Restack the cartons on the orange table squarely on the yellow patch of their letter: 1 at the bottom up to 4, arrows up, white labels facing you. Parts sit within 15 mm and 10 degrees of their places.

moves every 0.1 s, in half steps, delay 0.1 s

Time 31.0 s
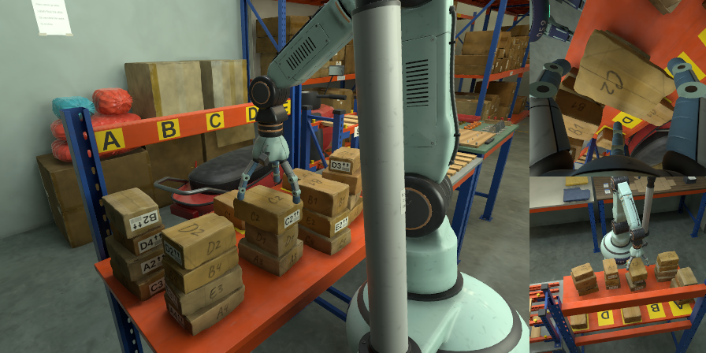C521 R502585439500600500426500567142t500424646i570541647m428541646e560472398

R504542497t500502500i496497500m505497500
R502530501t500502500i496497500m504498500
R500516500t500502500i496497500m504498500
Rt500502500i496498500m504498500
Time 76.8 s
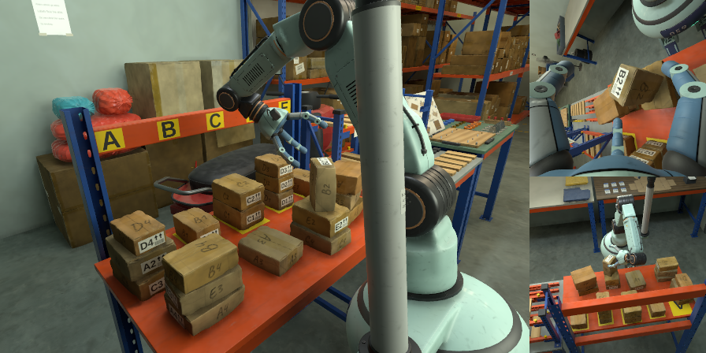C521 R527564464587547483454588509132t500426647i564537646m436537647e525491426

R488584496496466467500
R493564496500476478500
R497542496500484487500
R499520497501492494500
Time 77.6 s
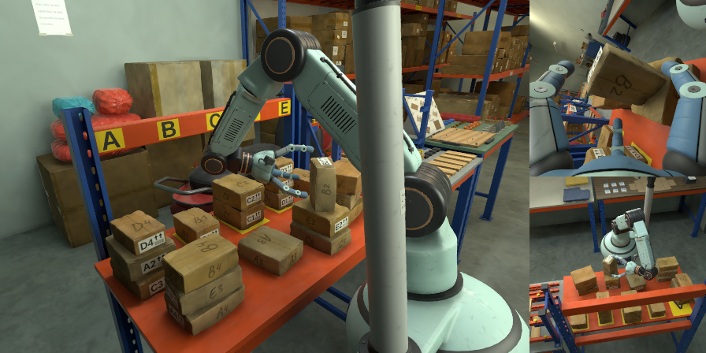C521 R525580464597524505476597499132t500426647i564537646m436537647e513502429

R525508499
R536512500i495497500m504498500
R542516501t500502500i495497500m504498500
R538514501i495497500m504498500
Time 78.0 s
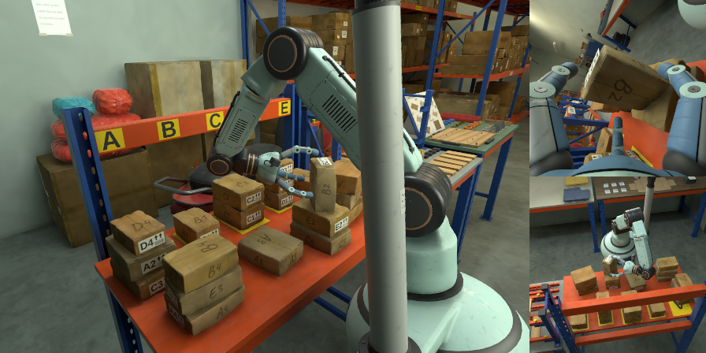C521 R531583464597524505476597499121t500431647i559534646m440535647e515500430

R527510500t500502500i495497500m504498500
R513506500t500503500i495497500m504498500
Rt500503500i495497500m504497500
Rt500503500i495497500m504497500
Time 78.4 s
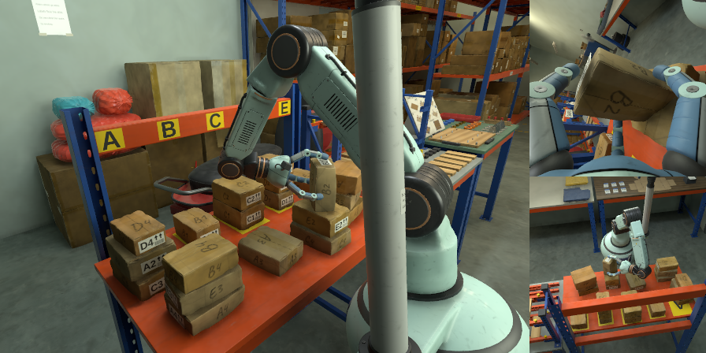C521 R536585464597524505476597499111t500434647i552530646m445532647e516500430

Rt500504500i495497500m500499500
Rt500504500i499499500m499500500
Rt500504500
Rt500504500
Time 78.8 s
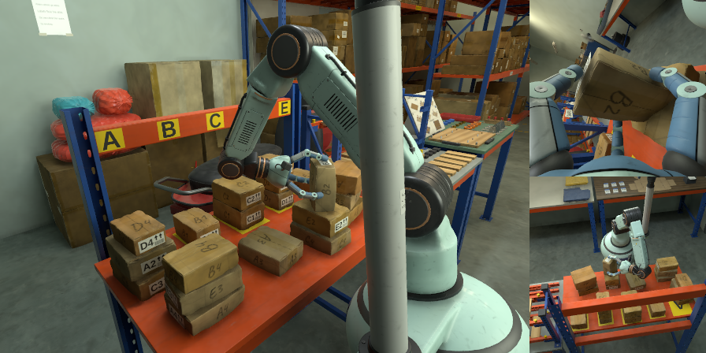C521 R535585464597524505476597499105t500439647i550529646m445531647e516500430

Rt500501500
Rt500503500i493496500m507497500
Rt500508500i487492500m513493501
Rt500512500i482490499m517490500
Rt500512500
R500498500i484492499m516492500
R496490500498502504500
R486482502499504506500
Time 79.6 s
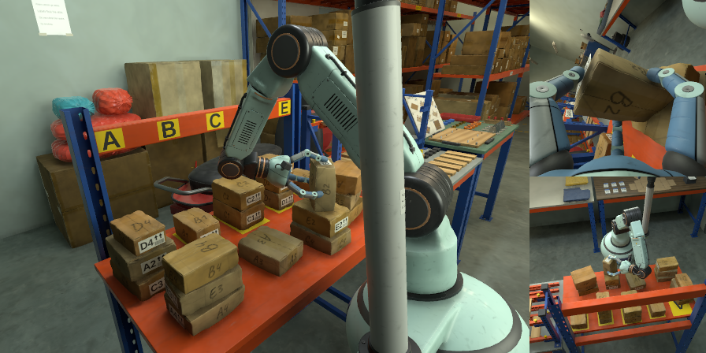C521 R535584464597525505475597499099t500442647i547527647m447530647e516499430

R470474503499508515500
R452470503501514525500
R431470504503520535500
R415474505503524544500
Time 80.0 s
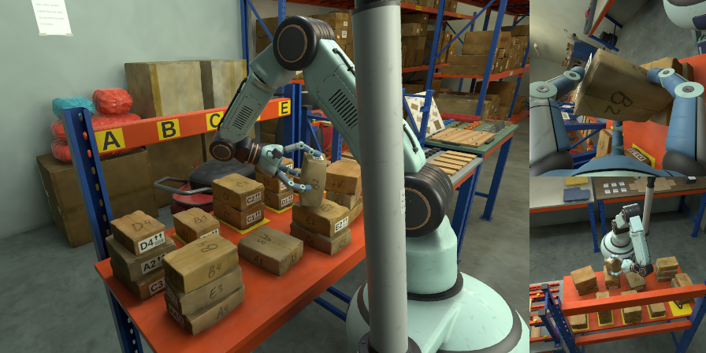C521 R524578464590542495458591502099t500442647i547527647m447530647e520495428

R408476506505528547500
R406480505509528549500
R406482505512528548500
R404484504514528549500
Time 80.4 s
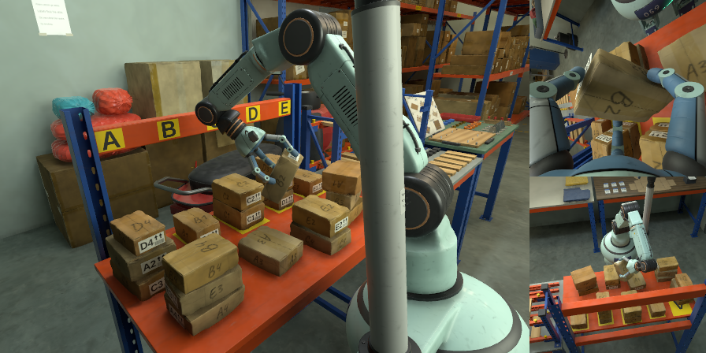C521 R503575464567572483430569519099t500442647i547527647m447530647e522493427

R404492504516528548500
R405500502519528547500
R405512502522528546500
R405524502524530546500
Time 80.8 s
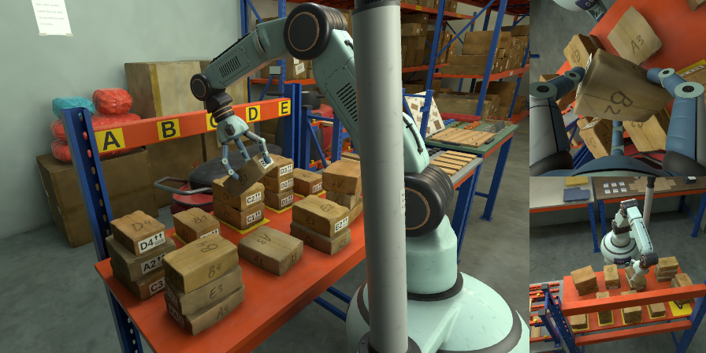C521 R482575465534593483417538542099t500442647i547527647m447530647e525491425

R406542500527528545500
R406556500528528543500
R409570499529526541500
R416580498531524537500
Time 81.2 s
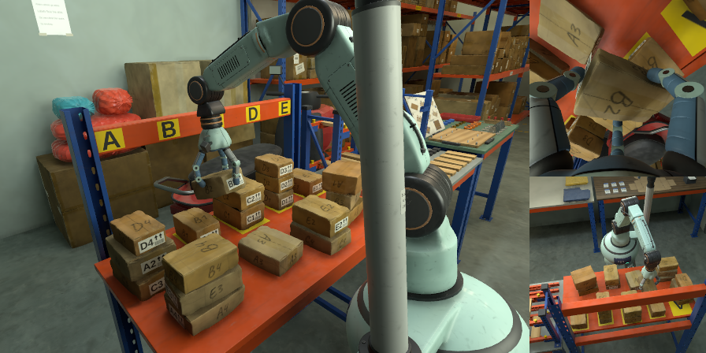C521 R460587466502600499422502563099t500442647i547527647m447530647e524489422

R428580497527522531500
R442576496522518524500
R463564497514510516500
R481550497509504509500
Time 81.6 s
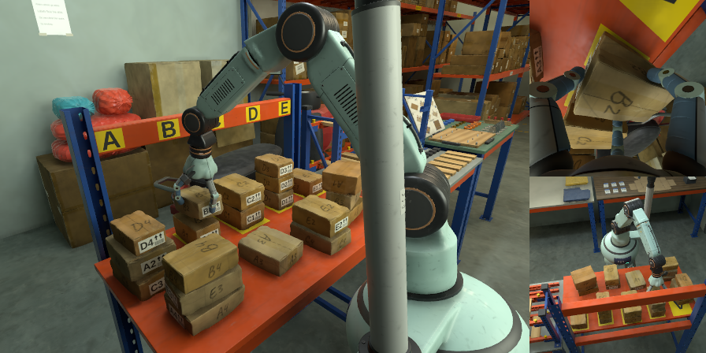C521 R447603466485598516433478571099t500442647i547527647m447530647e519493421

R494532499504502504500
R498516499
hold
Ri485490498m515490500
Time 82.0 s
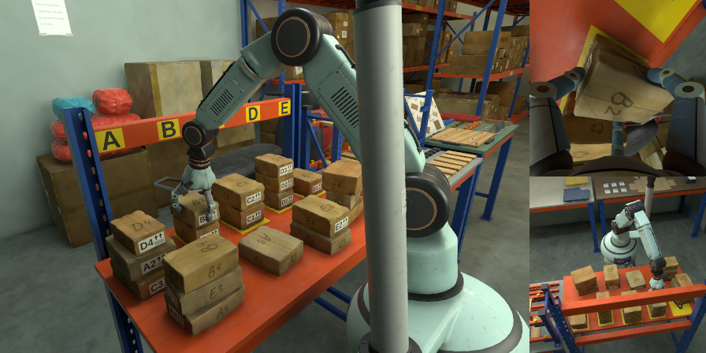C521 R446606466483597518434476571099t500442647i547527647m447530647e517494422

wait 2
Rt500505500i492495500m508495501
R501506498t500501500i500500501m500501500
R501492498t500498500i502501500m498502500
R501476498t500496500i503502500m497502500
R495450493t500489500i511507500m492505500
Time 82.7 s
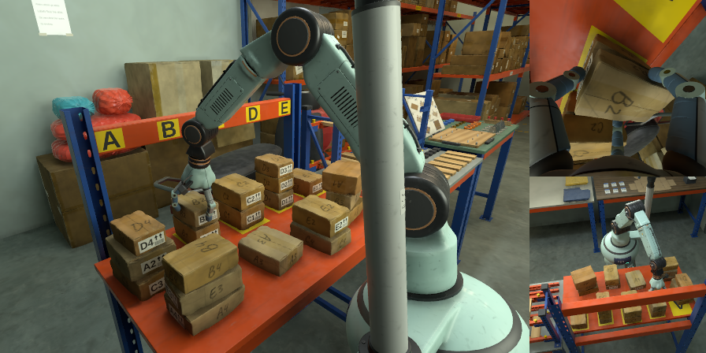C521 R446604465484597518434476571104t500440647i550528647m445532647e518493421

R487432480498500499500t500488500i513508500m489507500
R476432459496500496500t500492500i510505500m493504500
R463440439493498492500m500500499
R450456417489498490500i501500500m503498500
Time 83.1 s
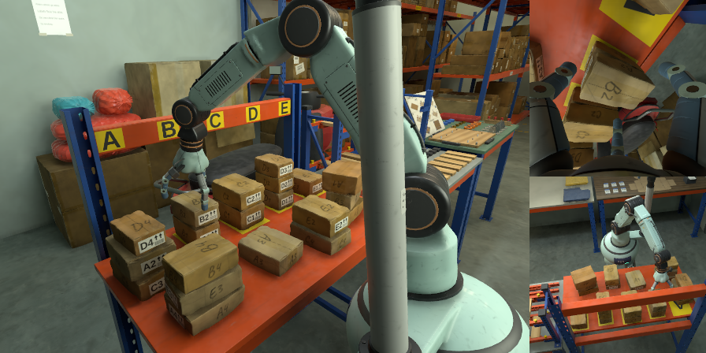C521 R441590457486598515433480571128t500429647i562535647m436537647e520490416

R440472401487498489500
R434484394487498489500
R434492394487498489500
R441498404487498489500
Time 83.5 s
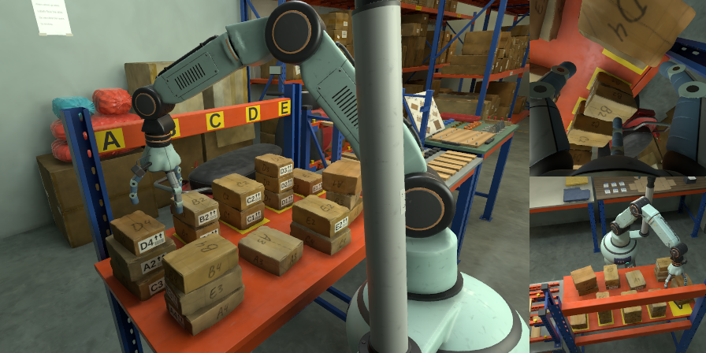C521 R428585434495600506430492571126t500429647i562535647m438535647e511495410

R451502418491498491500
R467502441494498495500
R478502462495498497500
R488502483
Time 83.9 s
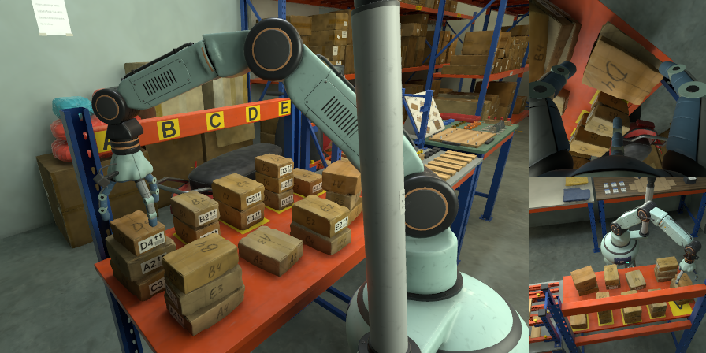C521 R420585420500600501429499571126t500429647i562535647m438535647e503501406

hold
hold
hold
R505512498500498500500t500505500i496498500m504498500
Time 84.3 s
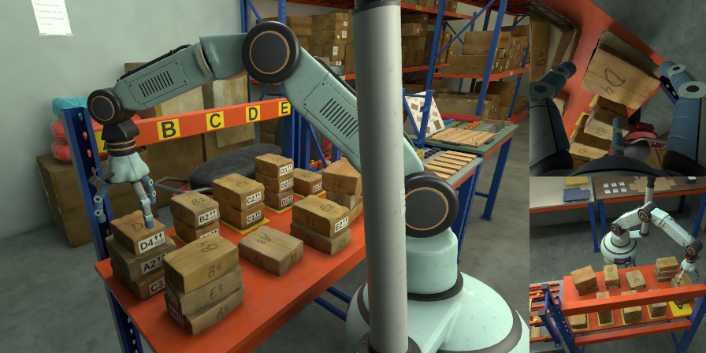C521 R420585419500600500429500570126t500429647i562535647m438535647e502501406

R509524496500494500500
R509538496500494500500m504498500
R506546496500496500500t500502500i496498500m504498500
R504542497t500502500m504498500
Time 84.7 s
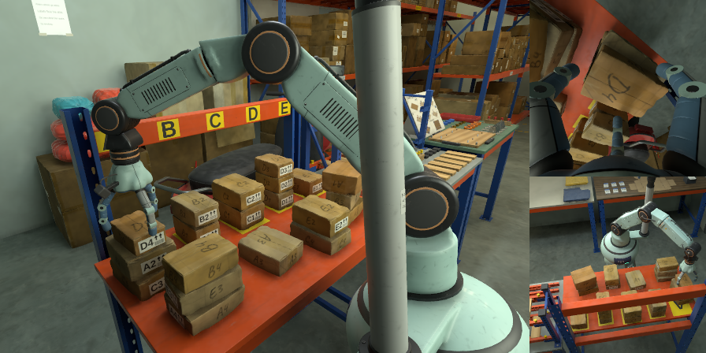C521 R421593418500600500427500568116t500434647i558533647m443533647e502501406

R501530498t500497500i496498500m504498500
R500516500i496498500m504497500
Rm505497500
Ri496498500m505497500
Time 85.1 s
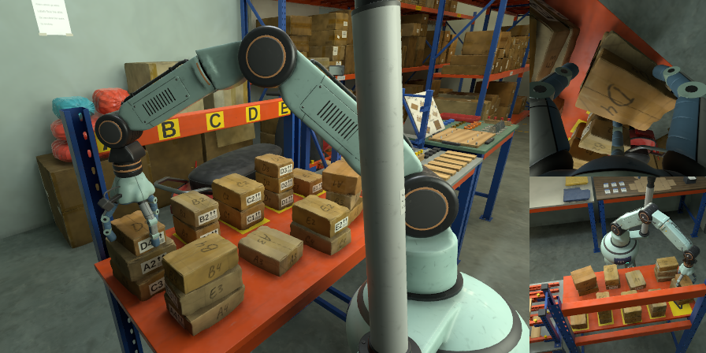C521 R421597418500600500426500568110t500431647i553530647m449529646e501503406

Ri496498500m505498500
Ri496498500m505498500
Ri496498500m505498500
Rt500506500i499499500m502499500
Rt500509500i494497500m506496500
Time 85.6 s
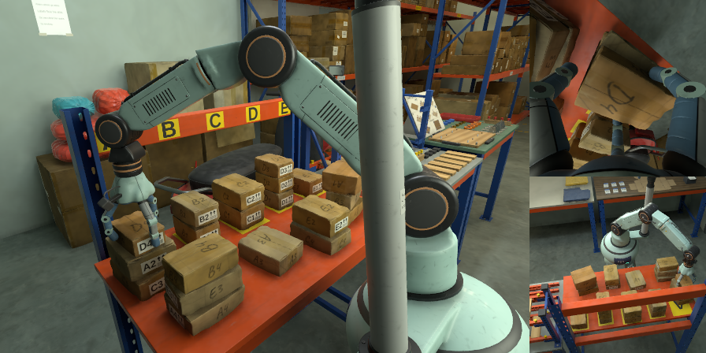C521 R421597418500600500426500568105t500432647i550529647m452528646e501503407

Rt500512501i489494500m511494500
Rt500510501i487493500m512493500
Rt500506500
Rm512496499
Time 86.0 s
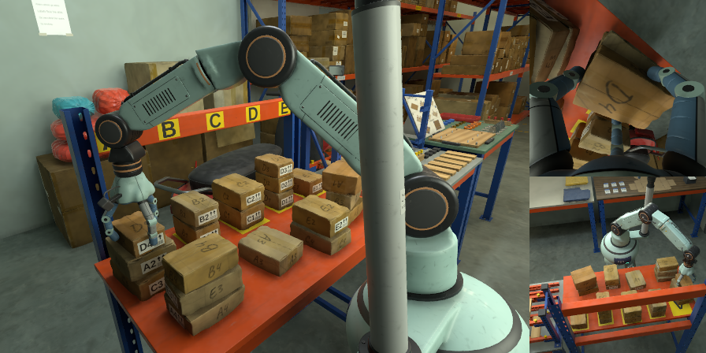C521 R421597418500600500426500568095t500441647i549526647m453525647e501503407

Ri489496499
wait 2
R504492504
R512482512
R525472530
R540470549
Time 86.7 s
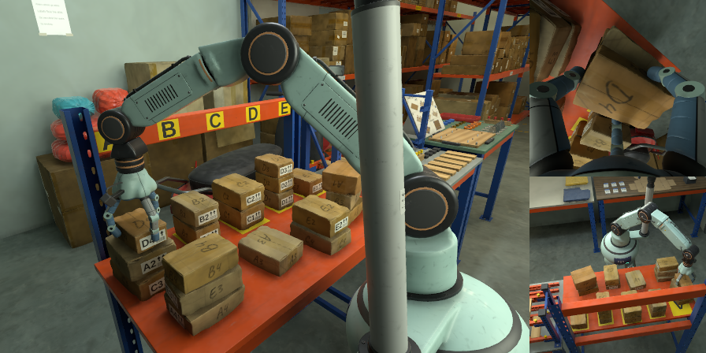C521 R424594422500600500426500568095t500441647i549526647m453525647e504500408

R557472571
R568474583500502500500
R574478590
R578480595499502497500
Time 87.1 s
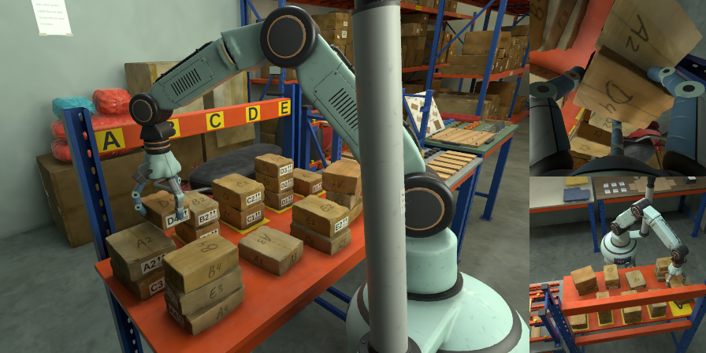C521 R438588439499600500427499568095t500441647i549526647m453525647e514493414

R578482595499502497500
R578484595501504498500
R576482594i488496499
R578482595
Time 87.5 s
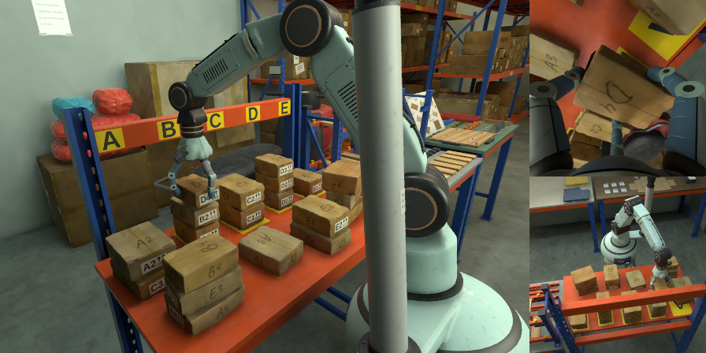C521 R455585460500600500428500570095t500441647i549526647m453525647e524489420

R578482595501502498500i488496500
R578482595
R576482594502502501500
R577484596
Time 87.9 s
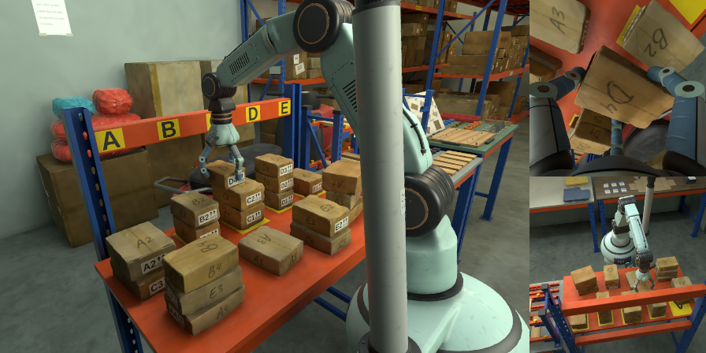C521 R472581481499600500429500571093t500443647i549526647m453524647e530488425

R578484595501502498500i487497499m512497499
R576484594501504498500
R576482594t500501500m513498499
R578484595
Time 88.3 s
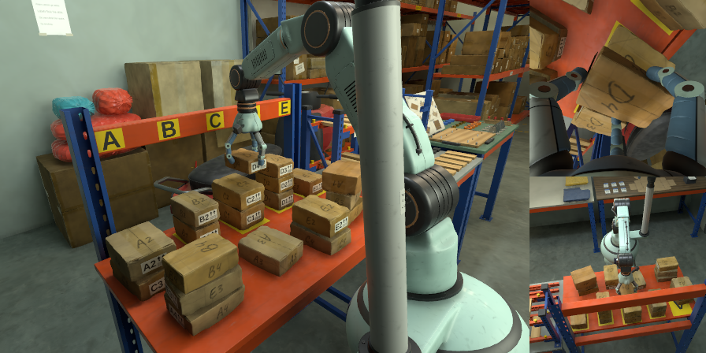C521 R489577502500600500431500572093t500444647i548525647m453524647e535490433

R576486594501502498500i487498499
R571492587
R560504572m513499499
R548514557502502501500
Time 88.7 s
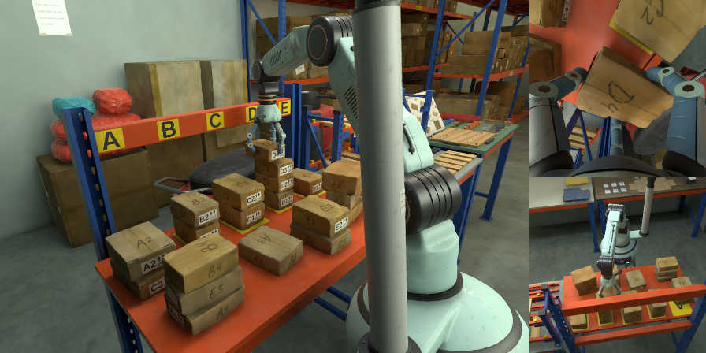C521 R504576521500600499431501572093t500444647i548526647m453524647e538496444

R530522535
R515526519
R504520506
R500512500i487499499m513498499
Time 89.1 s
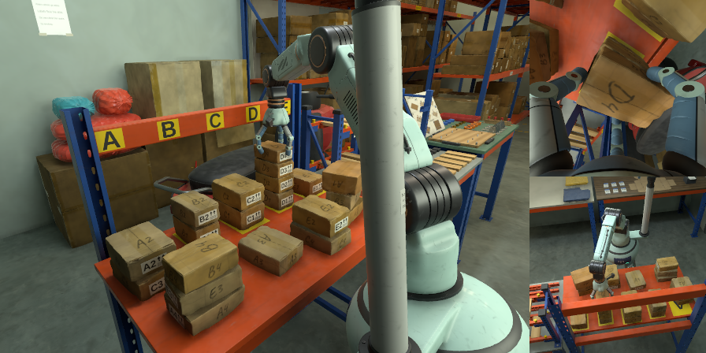C521 R508580527499600500432500573093t500444647i548526646m454524646e539499448

hold
R500506500i486499500m513499499
hold
Ri487499500
Ri490498500m509498500
Rt500500501i497500500m503500500
R498500499t500499500i501501500m499501500
R498486499t500497500i502502500m497502500
